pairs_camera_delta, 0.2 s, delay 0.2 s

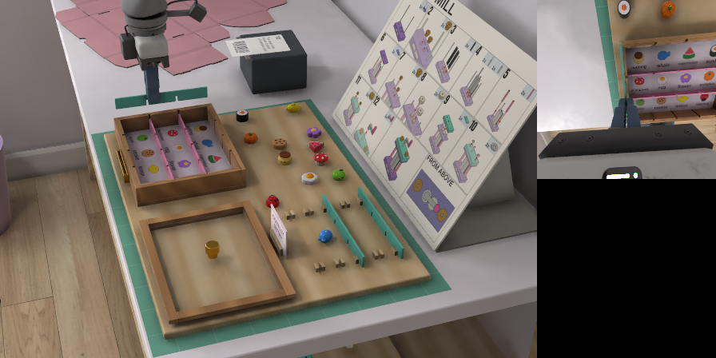R -201 -148 1497, 0 83 55, 30 53 -80, 2. Base. Camera 795, -1 -83 -56

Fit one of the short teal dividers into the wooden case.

position x=+0 y=+8 z=+5 rotation rx=+0.5 ry=+0.3 rz=-0.4 grip=+1 | base forward=+0 left=+0 turn_left=+0.0
